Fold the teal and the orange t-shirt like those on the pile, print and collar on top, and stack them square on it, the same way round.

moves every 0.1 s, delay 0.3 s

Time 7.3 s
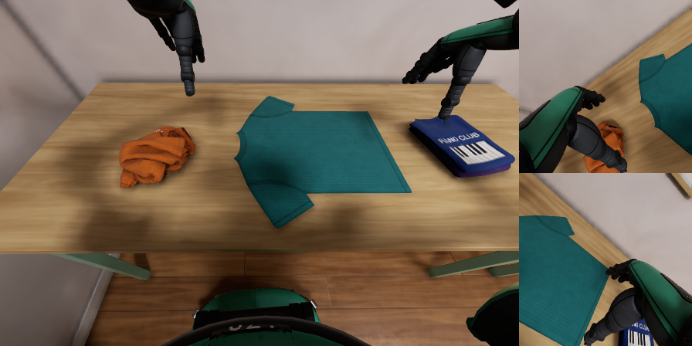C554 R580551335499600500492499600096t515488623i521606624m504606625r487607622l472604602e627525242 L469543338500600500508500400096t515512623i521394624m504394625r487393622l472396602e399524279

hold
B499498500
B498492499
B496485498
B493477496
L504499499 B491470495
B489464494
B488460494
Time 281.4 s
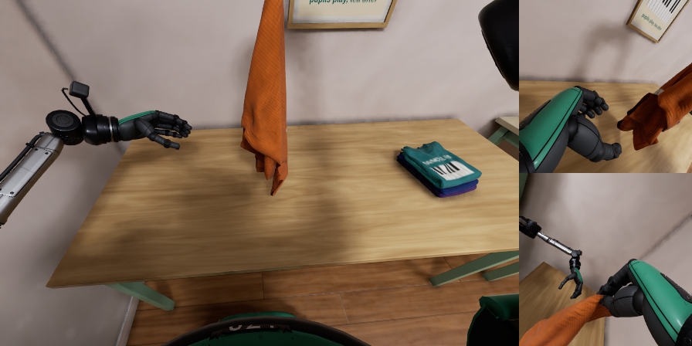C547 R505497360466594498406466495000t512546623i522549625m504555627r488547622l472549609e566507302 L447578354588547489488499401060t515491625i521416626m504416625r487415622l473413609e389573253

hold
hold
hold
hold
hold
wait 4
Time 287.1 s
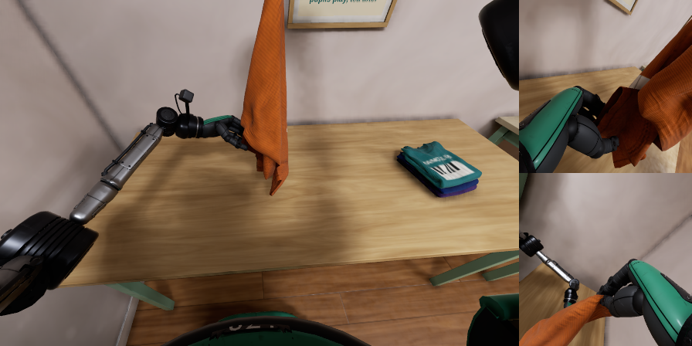C547 R505496360466594498406466495000t512546623i522549625m504555627r488547622l472549609e566507301 L490590364580550467463500407032t515479625i521432626m504431625r487431622l473429609e416577278

Lt500494500i500506500m500505500r500506500l500505500
Lt500494500i500506500m500505500r500506500l500505500
Lt500494500i500507500m500505500r500506500l500505500
Lt500494500i500507500m500505500r500506500l500505500
Lt500494500i500507499m500505500r500506500l500505500
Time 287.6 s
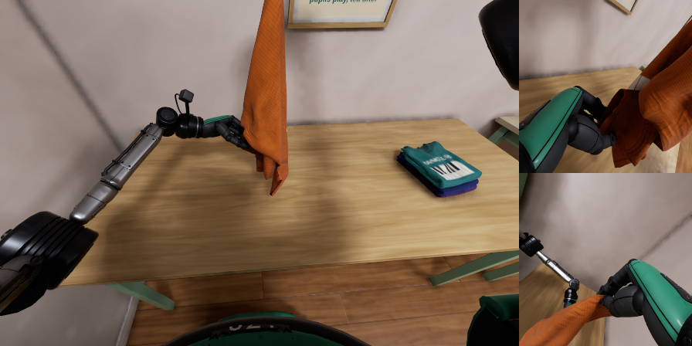C547 R505496360466594498406466495000t512546623i522549625m504555627r488547622l472549609e566507301 L490590364580550467463500407016t515471625i521441626m504439625r487441622l473437609e416577278

Lt500494500i500508498m500505500r500506500l500505500
Lt500494500m500505500r500506499l500505500
Lt500493500m500505500l500505500
Lt500491499m500506500l500505500
Lt500493498i500503499m500501499
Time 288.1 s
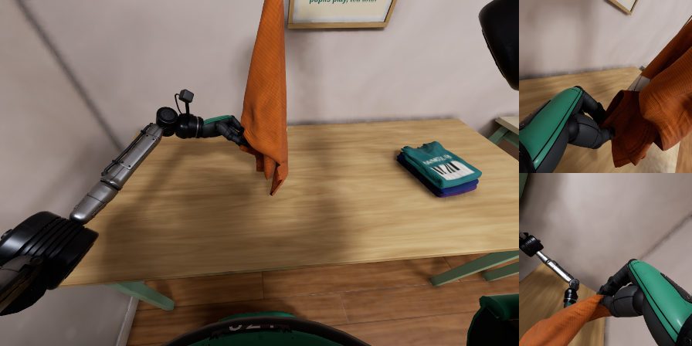C547 R505496360466594498406466495000t512546623i522549625m504555627r488547622l472549609e566507301 L490590364580550467463500407001t515464625i521450626m504447626r487450622l473445609e416577278

Lt502477491i499513495m501505497
Lt505461480i497522489m501510494l500501500
Lt507452471i496528485m501513493
hold
Lt507454471
hold
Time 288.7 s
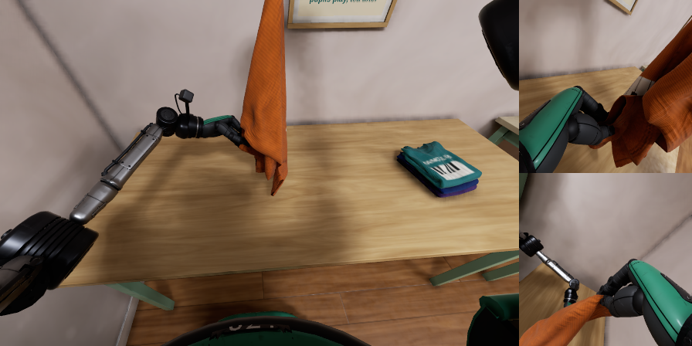C547 R505496360466594498406466495000t512546623i522549625m504555627r488547622l472549609e566507301 L490590364580550467463500407000t515461625i523449626m504450625r487453621l473451609e416577278

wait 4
L499499500
R502499499500500501500 L494497498501499502500
R504499499 L488495497503498503500
R506500499500500501500 L485493496503497504500
R506500498500500501500 L484492495503497504500
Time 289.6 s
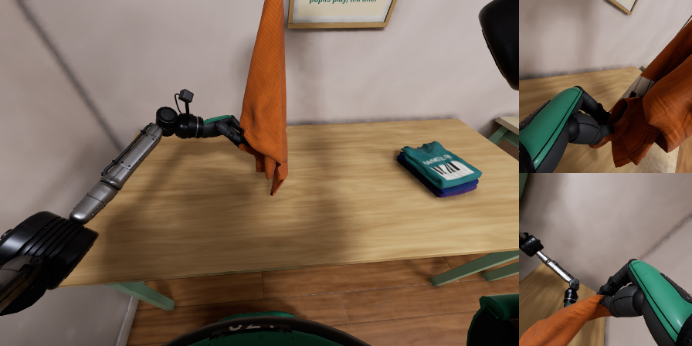C547 R505496360466594498406466495000t512546623i522549625m504555627r488547622l472549609e566507301 L490590364580550468463500407000t515459625i522448626m505450625r487453621l473451609e416577278

R507500499500500501500 L483491495504497505500
R507500499500500502500 L482490495504496505500
R507500499 L481488495504496505500
R508500499500501502500 L480487494504496505500
R508500498 L480485494505496506500
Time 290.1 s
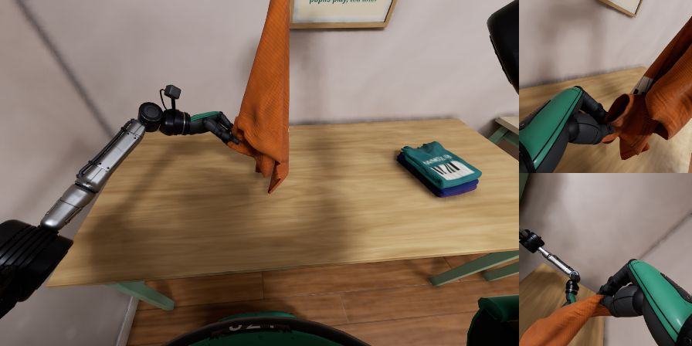C547 R508496360464593498407464496000t512546623i522549625m504555627r488547622l472549609e569508301 L481586362577558476468503405000t515459625i522448626m505450625r487453621l473451609e408576273

R509501498500501502500e513503498 L480483494505495506500
R509502498 L480482494505495507500
R510502499500500502500 L480481494505495507500
R510502499500500502500 L481479495505495507500
R510502498500501502500 L481477495505495507500
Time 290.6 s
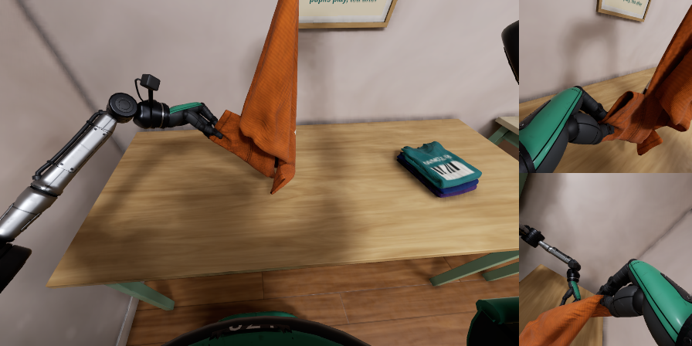C547 R512497359460592499408460497000t512546623i522549625m504555627r488547622l472549609e575511301 L470579360572568488476508403000t515459625i522448626m505450625r487453621l473451609e398572267

R510502498500501502500 L481477494505495507500
R511502498500501502500 L482476493506494507500
R511503498500500502500 L483475494506494507500
R510503498500500502500 L483475494506495508500
R510504499499501502500 L484475495505495508500e488483493
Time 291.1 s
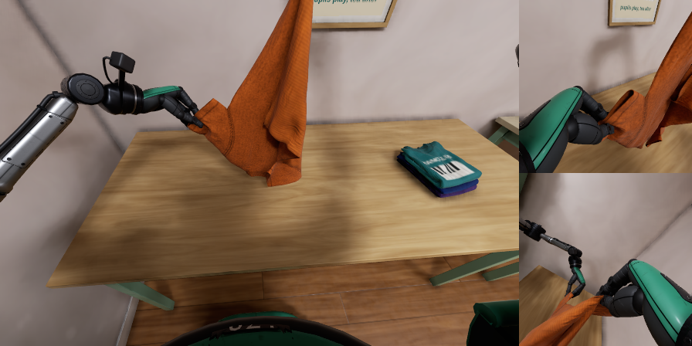C547 R517499359457590499410457498000t512546623i522549625m504555627r488547622l472549609e581514300 L459568357563578502484515402000t515459625i522448626m505450625r487453621l473451609e390566262

R510504499499501503500 L486473495506494508500
R511504499 L488472495506494508500
R511504498500500502500 L489471494506494508500
R511505498500501502500 L490470495506494507500
R511506498500501502500 L492470495506495507500
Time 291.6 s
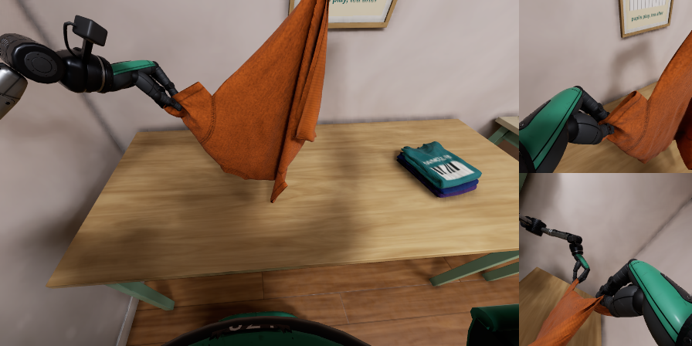C547 R523501358453588499412453499000t512546623i522549625m504555627r488547622l472549609e587518298 L450554355550585518492525403000t515459625i522448626m505450625r487453621l473451609e383557258

R511505499500501502500 L494470496505495508500
R510505499500500502500 L496470496505494508500
R510506499500500502500 L498471497506494507500
R510506498500501502500 L499471497506495507500
R510506498500501502500e512504493 L501471497505495507500
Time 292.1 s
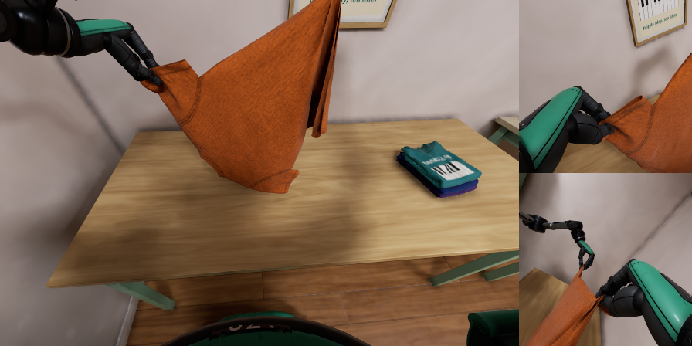C547 R528504358450587500413450501000t512546623i522549625m504555627r488547622l472549609e592522297 L445538353535588532498534406000t515459625i522448626m505450625r487453621l473451609e381551259

R510505498500500502500e509503494 L503471497505495507500
R510505499500500502500 L504472497505495507500
R509506499500501502500 L505473498505495506500
R508507499500501502500 L506476498505495506500
R508506499500500502500 L506476498505495506500
